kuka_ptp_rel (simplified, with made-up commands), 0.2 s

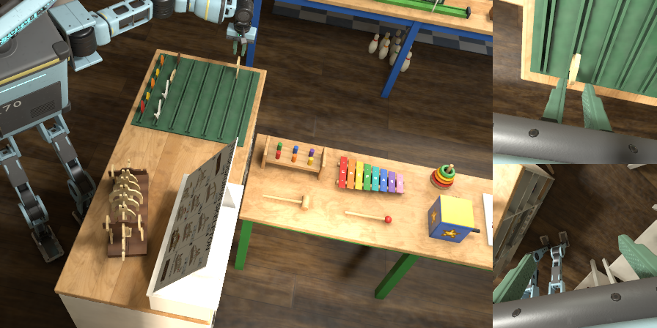R joints -2 131 34 104 127 -84 33, 433 -345 374, 0 0 -100, 0 -100 0, 110. L joints 110 101 -96 51 94 -85 -98, 183 840 154, -2 0 -100, -74 -67 1, 22. Torso joints 453. Base. Camera 1369 -210 1567, -41 42 -81, 61 79 9

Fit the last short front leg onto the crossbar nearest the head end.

R: PTP_REL {A1 0.05, A2 -0.05, A3 -0.02, A4 0.05, A5 -0.02, A6 -0.01, A7 0.01}
L: PTP_REL {A1 -0.12, A2 0.15, A3 -0.22, A4 0.27, A5 0.20, A6 0.28, A7 0.10}
